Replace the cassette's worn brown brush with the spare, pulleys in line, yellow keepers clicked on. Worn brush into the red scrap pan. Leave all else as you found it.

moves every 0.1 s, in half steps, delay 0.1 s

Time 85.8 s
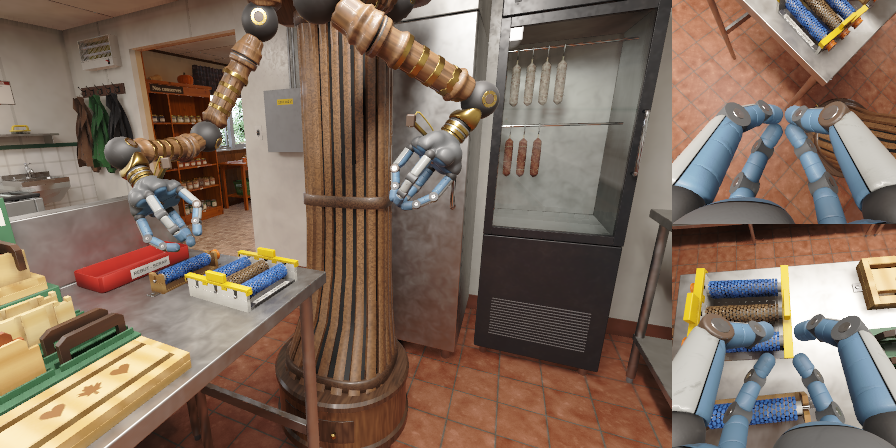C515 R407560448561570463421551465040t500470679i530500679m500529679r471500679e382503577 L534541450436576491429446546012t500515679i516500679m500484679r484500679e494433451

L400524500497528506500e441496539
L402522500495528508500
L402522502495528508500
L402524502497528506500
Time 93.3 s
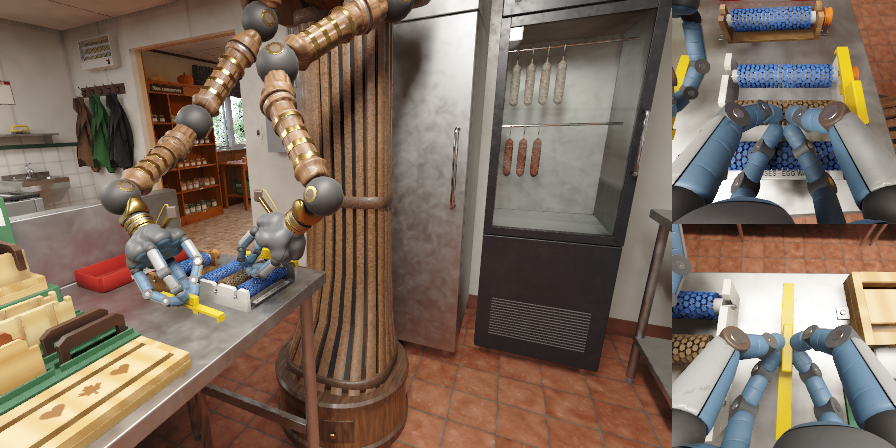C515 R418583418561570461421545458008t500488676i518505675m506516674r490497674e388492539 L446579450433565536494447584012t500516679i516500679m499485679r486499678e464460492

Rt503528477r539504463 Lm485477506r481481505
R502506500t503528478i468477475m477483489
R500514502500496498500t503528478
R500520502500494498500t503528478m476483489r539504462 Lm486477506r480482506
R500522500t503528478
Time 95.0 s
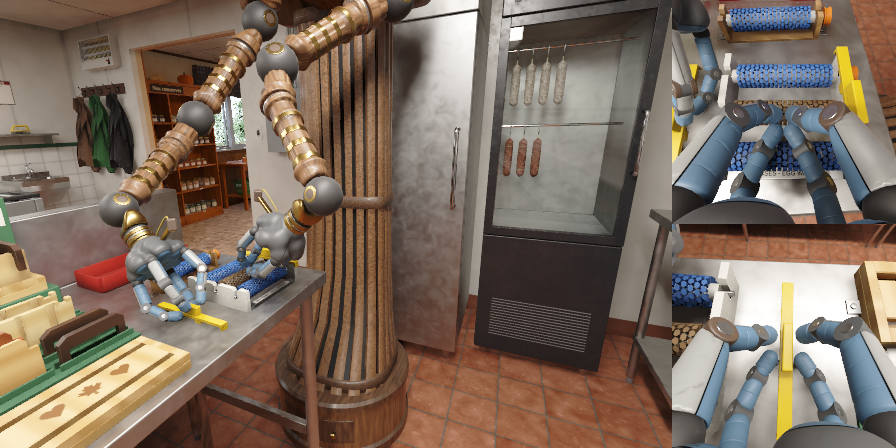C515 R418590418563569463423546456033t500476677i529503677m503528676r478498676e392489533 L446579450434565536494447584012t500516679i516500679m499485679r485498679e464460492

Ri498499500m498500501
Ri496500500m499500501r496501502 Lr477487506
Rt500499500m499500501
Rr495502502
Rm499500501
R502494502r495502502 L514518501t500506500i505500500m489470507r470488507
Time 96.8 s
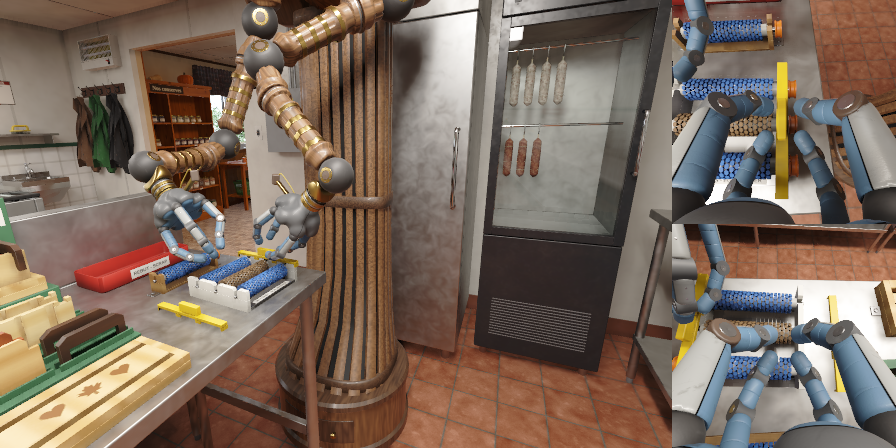C515 R423568449563568462423547457026t500478679i522500679m500523679r478500679e401512578 L453575473435568535492448585042t500529679i530500679m499468679r468500680e453455508

R536550543505500490500t500501501i498500500m500497500r503500500 L496514504t500495500i495500500m500506500r506500500e504506500
R526550524503500494500t500505498i491500496m500491496r508500496 L500506504t500495500i495500500r506500500
R517544511t500519488i473500481m500473481r526500481 Lt500495500i494500500m499497501r506500500
R510534503t500499501i503500502m500502502r497500502 Lt500495500i494500500m499496501r506500500
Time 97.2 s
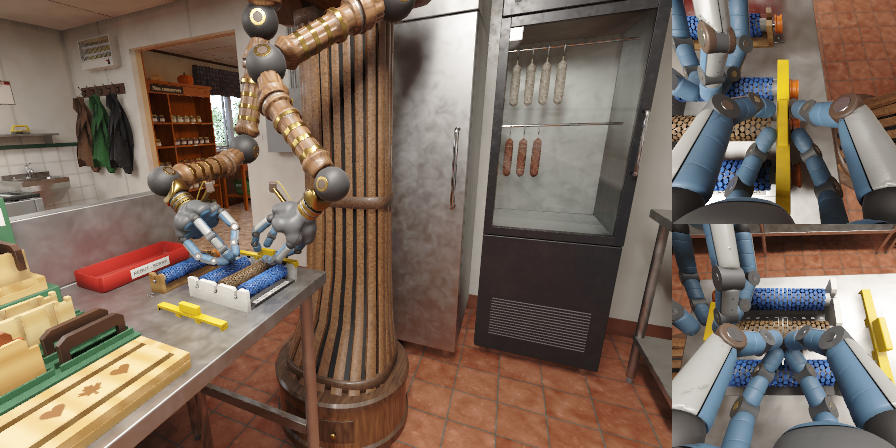C515 R430578458567564462426554459010t500485677i513500676m500514677r487500676e414516583 L451578473435568535492448585030t500525679i526500679m501476678r474500679e454456508

R504520502t500498501i502501501m499502501r497501502 Lt500495500i494500500r506500500
Rt500498501i503501502m498505503r495503503 Lt500495500i499500499r507500499
Rm497505502r496504502 Lt500495500r501500499
R508516501r495504502 Lt500495500
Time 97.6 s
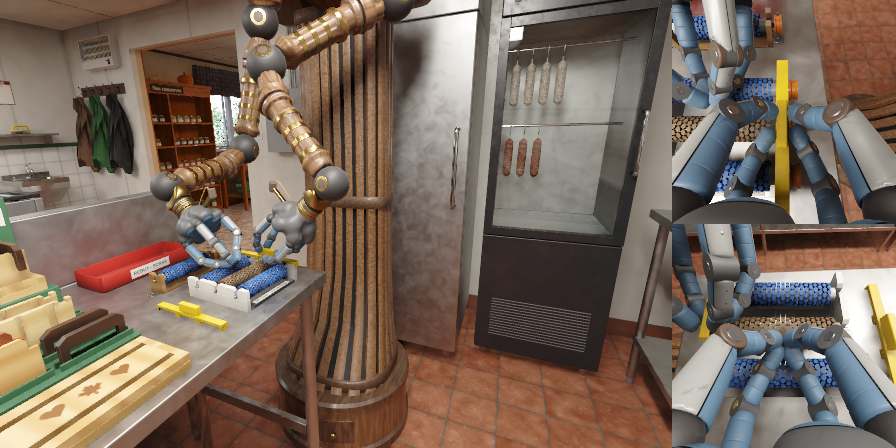C515 R430580459567564462426553460005t500484678i514498677m502508674r491497675e414516583 L451578474435568535492448585025t500519679i522500680m501475678r479500680e454457508

Rr495505502 Lt500499499i496500499m498500501r505500498
Lt500483489i472500484m498524487r530499483
Ri498502499 Lt500468475i453500463m498543468r548499462
Lt500461467i446501448m498551454r550497452
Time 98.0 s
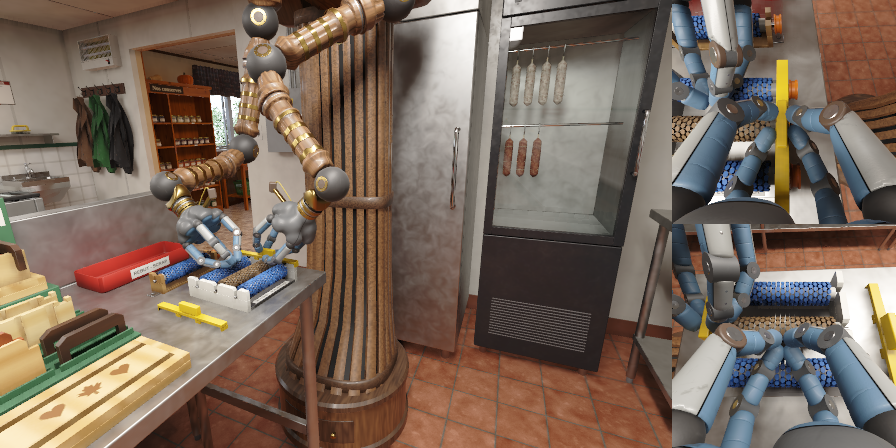C515 R430580459566565463425553460005t500483678i515497678m503508674r492496674e413516583 L451579474435568535492448585019t500515678i521499679m502477677r485502677e454457508

Li450506452m493544460r547495454
Li452508454m491544460r546494454
R508518501r494506502 L506492498t500465470i452509455m492541463r544495457
R508522501t500500499 L506484498i452510454r544494457
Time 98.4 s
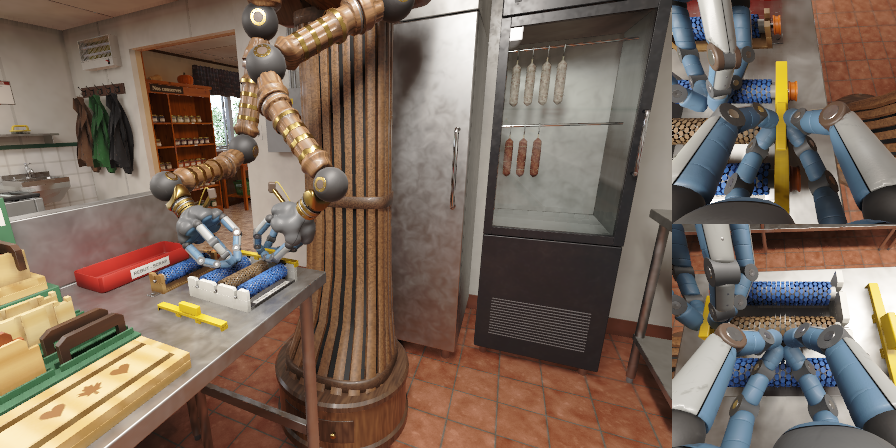C515 R430580459566565463425553460005t500483678i515497678m503508674r492496674e413516583 L451579474435568535493448585009t500513676i515494676m506484673r490503675e454457508

R508524503 L504476498
R510524503 L502472500t501465470i453512454m492541463
Rt500501500i498502499 L510468501
R510520501 L522468500
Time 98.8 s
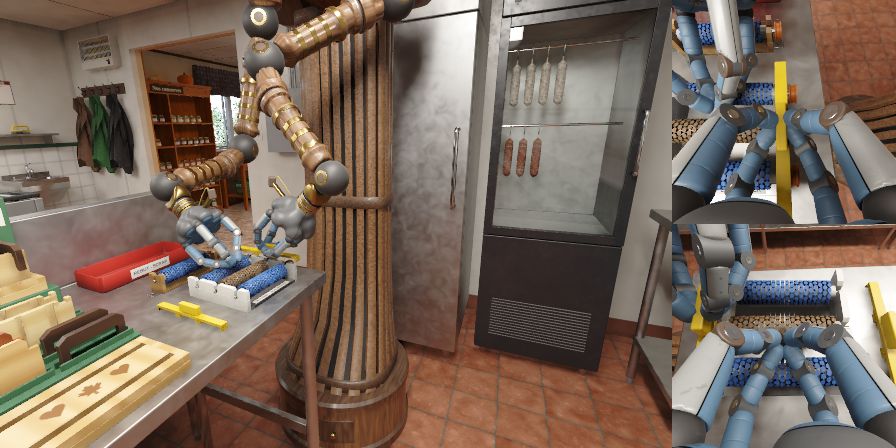C515 R430581459566565463425553460005t500482677i516497678m504506673r493495673e413516583 L451574474435568535492448585009t500512676i515494676m505484673r490504675e453454509

R508510503r492508504 L544476502500500500500t501464469i452514454m491541463r544492457
R506496503r492507504 L567488505e513510483
R504474506500498500500t500496500i503502500m496512504r487507504 L577496506t501464469i452515454
R499456508502500504500t500484501i515501501m497522504r477505504 L573498506t501464469m490541463r544491457
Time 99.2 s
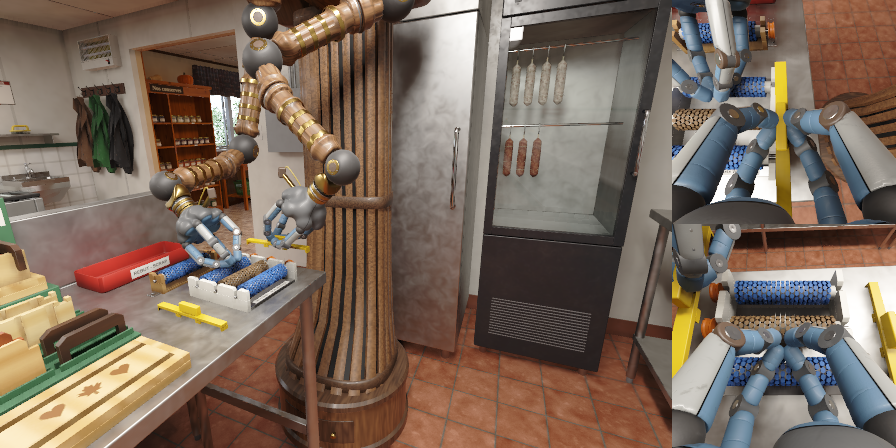C515 R430580459566565463425553460008t500482678i516498678m502510675r490497675e414516583 L460569474436568535492449585009t500512676i515494676m505484673r490503675e453453508

R499458508507500513500t500476502i525500502m499527503r473502503 L559498507t501464469i452516453
R503478508514500523500t500481501i523500501m500523502r477500502 L541496507t502464469i452517453r544490457
R505492508516498529500t500490500r487499501 L520498504t502464469m490540464
R504496504517498533500i506500500 Lt502464469i452518453m489540464
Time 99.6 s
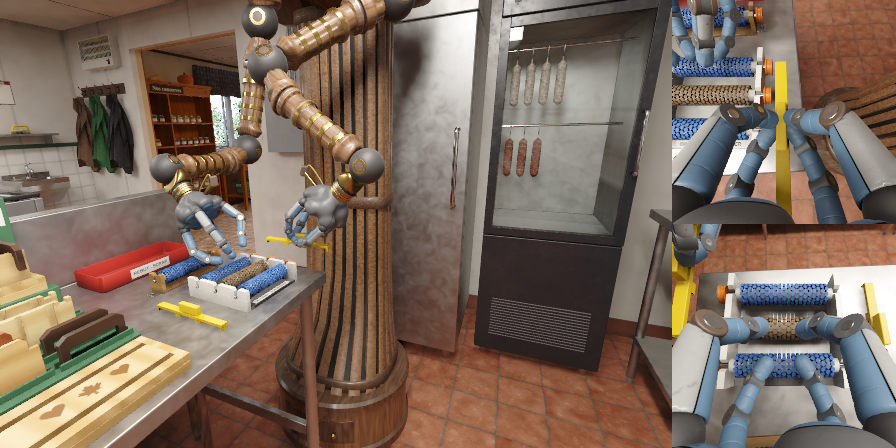C515 R429573460561572466422549462051t500463679i533499679m499533679r466502679e416516583 L472569475435568535492449585009t500512676i515494676m505484673r490503675e456458505

R502496504517500533500 Lt502464469r544489457
R504496504517500533500i500501500r500499500e458488477 Lt502464469i452519453
R506496503517500533500t500501500 Lt502464468
R504496504517500531500m501500500r501499500 Lt502464468i452520452m488540464r544488457
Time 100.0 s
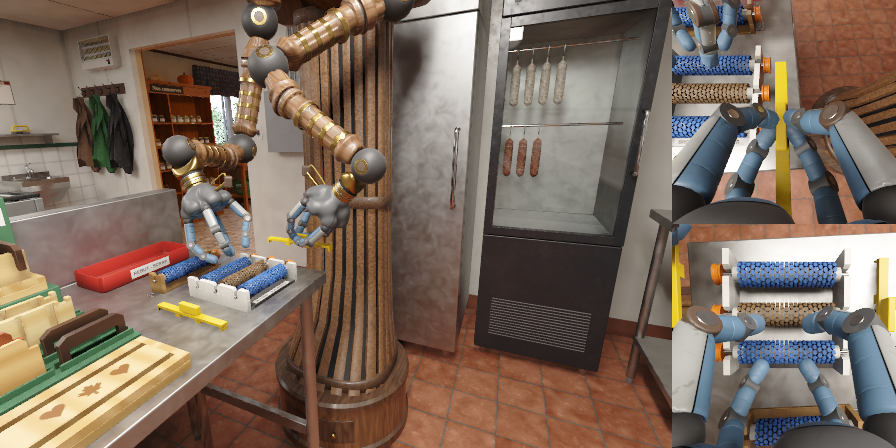C515 R428573461539589479411531468066t500457679i542499679m499542679r457501679e411515580 L473569475436568535492448585009t500513676i515494676m505484673r490503675e456458505

R506496505519500531500 Lt502464468i452521452
R504496506519500533500 Lt502464468r544487457
R504498504514500529500 L504500502t503464468i452522452m487540465
R504498502512500525500 Lt503464468
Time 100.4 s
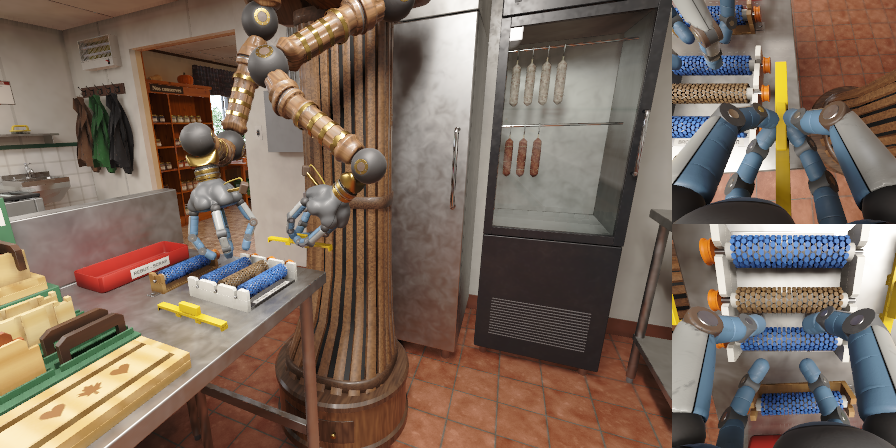C515 R428573462516598491405513471065t500458679i542500679m500542679r458500679e403511571 L473569475436568535492448585009t500512676i515494676m505484673r490503675e456458505

R504498504510500519500e478482458 Lt503464468r544486457
R502496502507500513500 Lt503464468
Lt503464468
R502500504502500502500 Lt503464468m486540464
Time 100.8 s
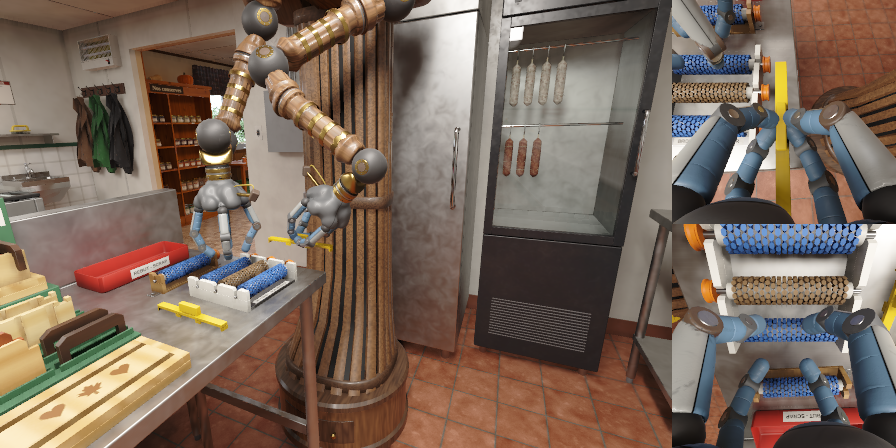C515 R428573462502600498404501472065t500458679i542500679m500542679r458500679e400508564 L473569475436568535492448585009t500512676i515494676m505484673r490503675e456458505

Lt503463468r544485457
Lt503463468
Lt503463468
Lt503463468m485540464
Lt504463468r543484458
R502498504 Lt504463467
Lt504463467
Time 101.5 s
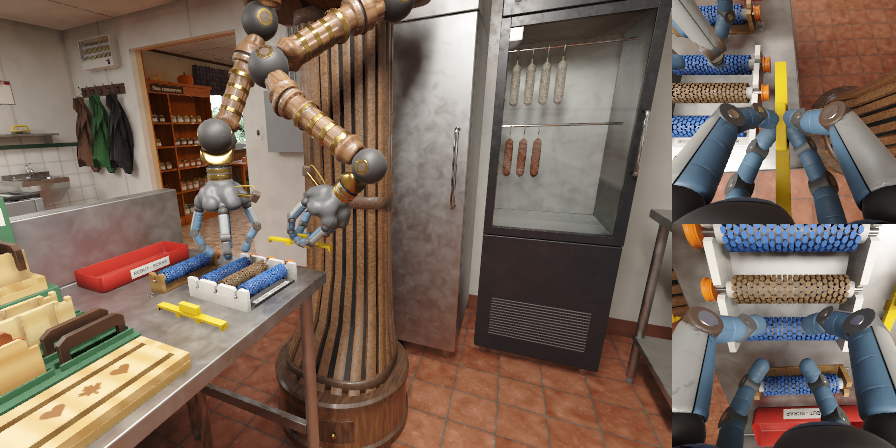C515 R428573462500600500404500472065t500458679i542500679m500542679r458500679e399508563 L473569475436568535492448585009t500512676i515494676m505484673r490503675e456458505

Lt504463467m484541463
Lt504463467r543483458
Lt504463467
R506502500 Lt504463467
R515504493 Lt504463467m483541463
